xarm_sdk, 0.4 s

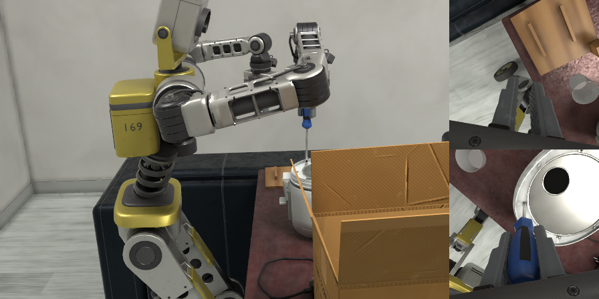R 380 42 322, -2 3 -100, 77 -64 -3, 24. L 290 391 242, -1 0 -100, 69 -73 0, 15. Base. Camera 128 -1618 817, 1 94 -33, 100 -4 -7
right.set_servo_cartesian([380.4, 42.2, 321.7, -178.1, -0.4, 50.4])
right.set_gripper_position(185)
left.set_servo_cartesian([290.5, 390.7, 242.5, -179.8, 0.4, 43.5])
left.set_gripper_position(112)
base.move(0.0, 0.0, 0.0)

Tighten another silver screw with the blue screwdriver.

right.set_servo_cartesian([380.6, 41.6, 316.7, -178.1, -0.1, 50.2])
right.set_gripper_position(0)
left.set_servo_cartesian([290.3, 390.5, 242.9, -179.8, 0.3, 43.5])
